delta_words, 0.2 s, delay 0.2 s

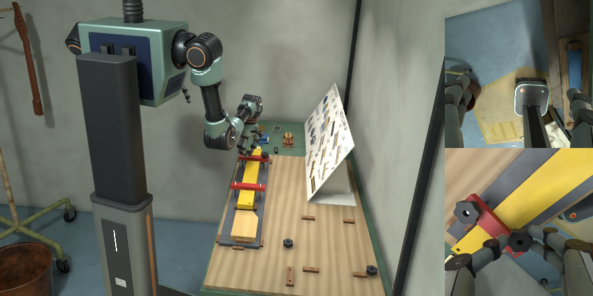R 112 804 1679, -3 100 9, -72 4 -69, 27, tips 0 -22 145, 12 21 146, -12 22 147. L -234 647 1962, 0 100 0, 91 0 -41, 126, tips 0 75 145, 12 -74 147, -12 -74 147. Base. Camera 936, 0 42 91, 100 0 0

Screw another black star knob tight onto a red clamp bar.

R left 22 up 1 away 40 tipaway 1 ccw 8 close 15t500511496i500492498m500489497 L right 0 tipaway 0 B500500500
